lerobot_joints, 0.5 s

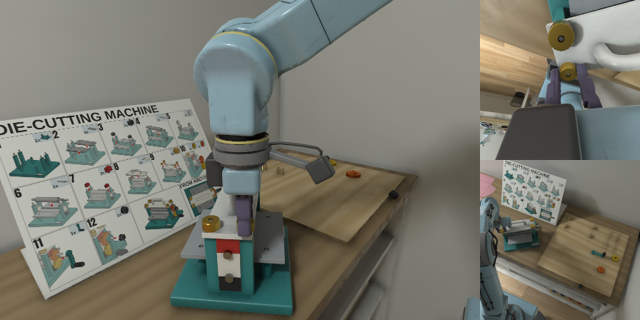R joints -16 17 19 108 -24 67 -15, 432 231 144, -1 0 -100, 57 -82 -1, 23. Torso joints 453. Base. Camera 227 464 336, 64 -70 -32, -75 -66 -3
{"j1.pos": -15.9, "j2.pos": 16.6, "j3.pos": 19.3, "j4.pos": 107.9, "j5.pos": -24.1, "j6.pos": 66.5, "j7.pos": -14.9, "grip.pos": 33, "t1.pos": 452.6, "forward.pos": 0.0, "left.pos": 0.0, "turn_left.pos": 0.0}

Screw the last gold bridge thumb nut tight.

{"j1.pos": -24.5, "j2.pos": 17.6, "j3.pos": 7.7, "j4.pos": 105.7, "j5.pos": -20.7, "j6.pos": 67.5, "j7.pos": 40.2, "grip.pos": 22, "t1.pos": 452.6, "forward.pos": 0.0, "left.pos": 0.1, "turn_left.pos": 0.0}
